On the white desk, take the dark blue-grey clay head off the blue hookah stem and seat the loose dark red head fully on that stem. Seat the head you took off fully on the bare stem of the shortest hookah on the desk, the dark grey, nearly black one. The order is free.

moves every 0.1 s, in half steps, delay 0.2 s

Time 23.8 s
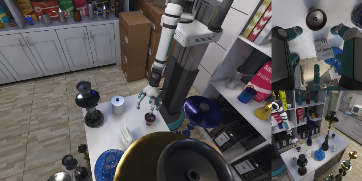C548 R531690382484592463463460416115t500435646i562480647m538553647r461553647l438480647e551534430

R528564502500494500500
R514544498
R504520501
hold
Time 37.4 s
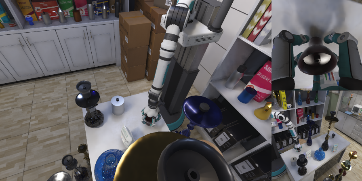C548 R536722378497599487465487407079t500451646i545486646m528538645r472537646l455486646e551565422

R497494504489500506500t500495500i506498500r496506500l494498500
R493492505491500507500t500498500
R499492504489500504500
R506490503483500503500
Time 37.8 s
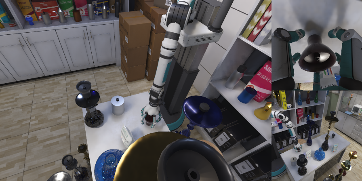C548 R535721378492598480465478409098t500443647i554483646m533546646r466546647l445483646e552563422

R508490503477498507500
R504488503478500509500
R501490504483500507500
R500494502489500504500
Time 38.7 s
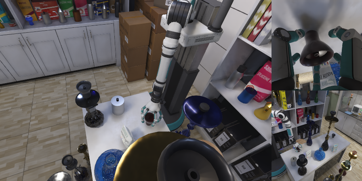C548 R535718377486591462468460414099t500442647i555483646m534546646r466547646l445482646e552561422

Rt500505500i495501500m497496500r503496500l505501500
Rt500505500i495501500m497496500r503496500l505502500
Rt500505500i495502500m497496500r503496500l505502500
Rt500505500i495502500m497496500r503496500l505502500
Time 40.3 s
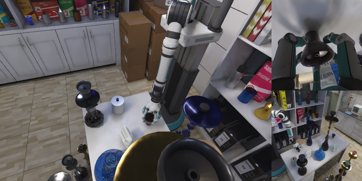C548 R536718378486592462468460414071t500463647i536488647m527537647r473538647l462488647e552560422

R502464502t500528486i465512480m476468482r523467482l536512480
R502466502t500536478i455515468m470460471r529459470l546515468
Rt500535479i458514470m471461472r529460471l544514470
R500492502t500533481i459513472
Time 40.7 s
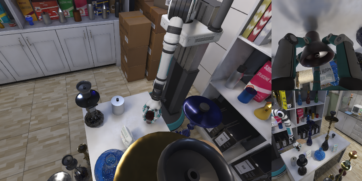C548 R536711378486591462468460414064t500466645i532490645m525534645r475535646l466489645e552554422

Ri460513472l542514471
hold
R502492502
R502472502
R502446500
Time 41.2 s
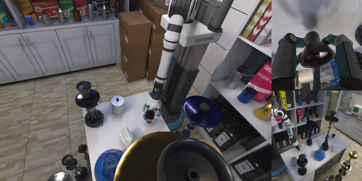C548 R535710378486591462468460414064t500466645i531490645m526534645r475535646l466490645e552553423

R504420501500498500500
R506404499
R507394497
R509392497502498500500
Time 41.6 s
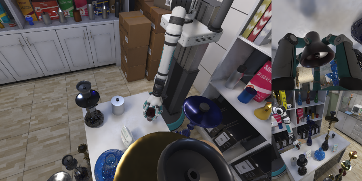C548 R536698378486591462468460414064t500466645i531490645m526534645r475535646l466490645e554539426

R511392496502496500500
R511392494i460514472m470462473r528459472
R511392492500496500500
R514392490
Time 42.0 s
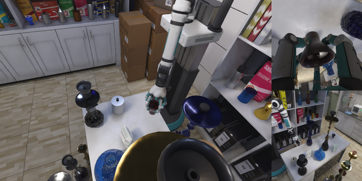C548 R538675376486592463470460413064t500466645i531490645m526534645r475535646l466490645e559519435

R514394488500496498500
R514394488502496498500
R515394484502496500500
R517394482500496500500
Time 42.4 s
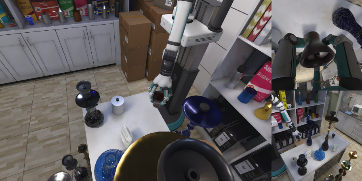C548 R541652374488592463472461412064t500467645i531490645m525534645r475535646l466489645e565504448

R517394480500494500500
R519394479500494500500
R520396477500494500500
R520398475500494500500
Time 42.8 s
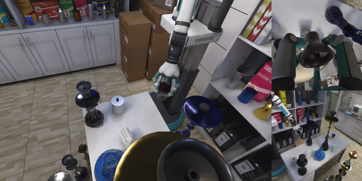C548 R544629369489592463475461411064t500467645i531490645m525534645r475535646l466489645e571494460

R521400471500494500500
R523400467502494500500
R524402461502494498500
R525406457500494498500
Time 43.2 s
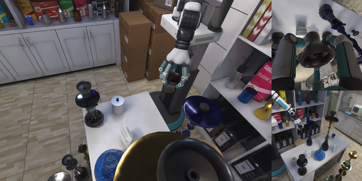C548 R549608363490592462479461410064t500467645i531490645m525534645r475535646l466489645e575490468

R528410452500492500500t500532482i460514472m469463473
R528412448500492500500
R530420438500492500500
R531430430500492500500
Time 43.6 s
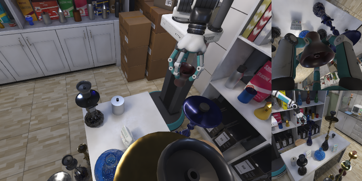C548 R554588353493593463484462409064t500467645i531490645m525535645r475535646l466489645e577490468

R535448420500492500500
R534466412500492500500m470462473r529460471l542515471
R531492414500492500500
R526514423498494500500
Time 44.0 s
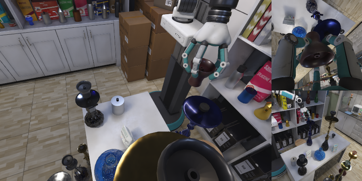C548 R561575336495593463489463408064t500467645i531490645m525535645r474535646l466489645e577496456

R516528448
R508528473498498500500
R503514492
hold
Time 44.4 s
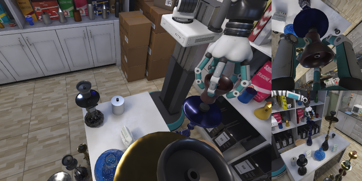C548 R566579321496593464493463407064t500467645i531490645m525535645r474535646l466489645e578505445

Rl541516470
R501498504
hold
R501504504498500500500
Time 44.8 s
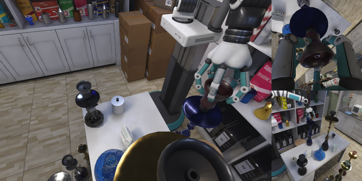C548 R566580320497593463493463407064t500467645i531490645m525535645r474535646l466489645e578505444

R501506504
R501508506498500500500
R501508506
R501508504498500500500
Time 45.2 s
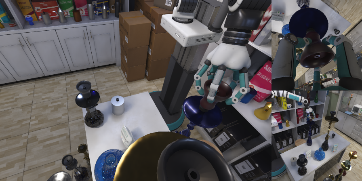C548 R567582320497593462493462408064t500467645i531490645m525535645r475535646l466490645e578505445

R501508504
R501508506
R501506504
R502508502
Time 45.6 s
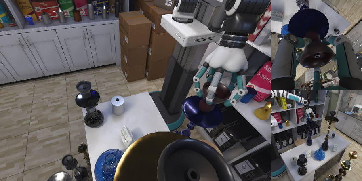C548 R567584320497592462493461408064t500467645i531490645m525535645r475535646l466490645e578505445

R502512502
R502516502
R502520502
R502526502t500530483i461512473m470461472r530460471l541515471
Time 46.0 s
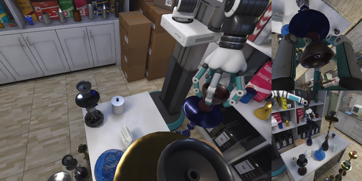C548 R567585321497592461493461408064t500467645i531491645m525535645r475536646l466490645e578505444

R500530502
R500534502t500531483i460512472m472460473r529459473l542511472
R500536502
R500498502
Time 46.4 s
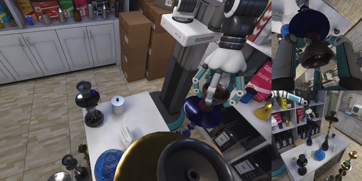C548 R567585321497592461493460408064t500468644i531492644m525536645r475537646l467491644e578505444

hold
R500500500498500500500
hold
hold
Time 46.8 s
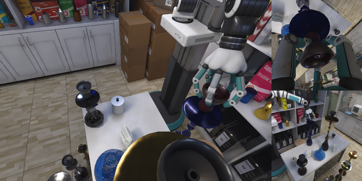C548 R567585320497592462493461408064t500467644i531491645m525535645r474536646l467490645e578505444

R499502504
hold
Rt500520491i473508486m481474488r519473488l528509486
R502500502500500500500t500504499i495502499m496495499r504495499l505502499
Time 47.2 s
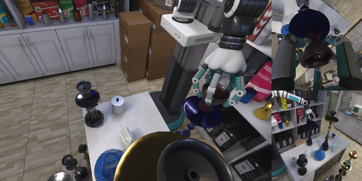C548 R567585320497592461493461408064t500467644i531491645m525535645r474536646l467490645e578505445

Rt500499500i500500501m500500501r500500501l500500501
Ri500500499l500500499
Rt500499500i500500499m500499500r500499500l500500499
Ri500500499m500500499r500500499l500500499
Rt500496500i503499500m502502499r499502499l497499500
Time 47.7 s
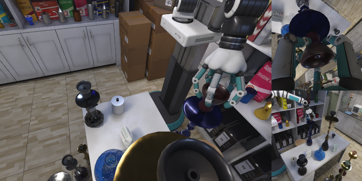C548 R567585320497592461493461408069t500465645i533490645m527537646r473538647l464489645e578505444

R501498504t500488501i512496501m505506500r496506500l490496501
Rt500482501i516494501m507509500r493509500l486495501
Rt500482501i516494501m507510501r492510500l486495501
Rt500487501i514495500m507510500r493509500l487496500
Rt500490500i512496500m507510500r493509500l489496500
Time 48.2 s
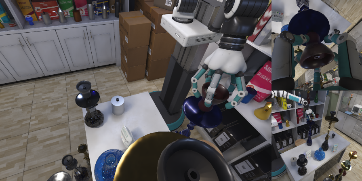C548 R567585320497592461493461408089t500451646i544486646m532543646r468544646l454485646e578505445

R499490504t500491500i512496500m507509500r494509500l489496500
R501470506t500493500m504506500r496505500
R502446512m501502500
R503428523m499499500r500499500
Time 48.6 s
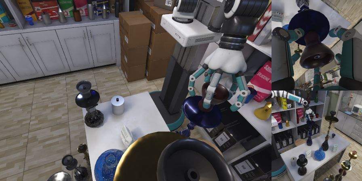C548 R567584321497592461493461408116t500437646i559481647m540555646r460555646l441481647e578504445

R503418531m499498500r501498500
R502414539m499498500r502498500
R503422549m499498500r502498500
R505440561
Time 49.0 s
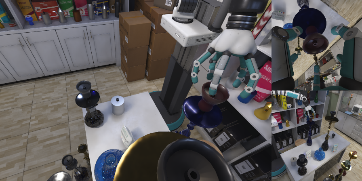C548 R567569325497592461493461408118t500435646i562480646m540555646r460555646l438480647e578498453

R506460564m499499500
R506476556
R504488539
R501496520
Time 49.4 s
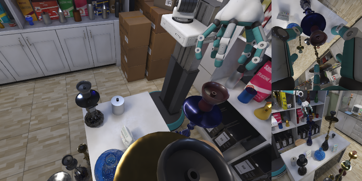C548 R568557337497592461493461408116t500435646i562480646m539553646r461554646l438480647e579491465

hold
hold
hold
hold
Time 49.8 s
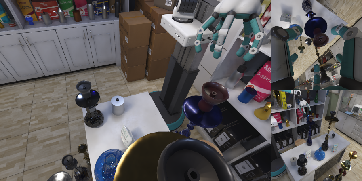C548 R568557340497592461493461408116t500435646i562480646m539553646r461554646l438480647e580490467

hold
hold
hold
hold
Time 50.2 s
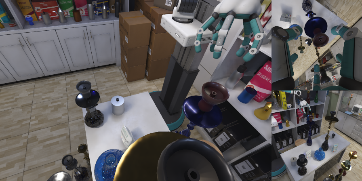C548 R568556341497592461493461408116t500435646i562480646m539553646r461554646l438480647e580490467

hold
hold
hold
hold
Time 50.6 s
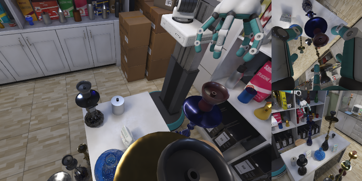C548 R568557340497592461493461408116t500435646i562480646m539553646r461554646l438480647e580490467

done
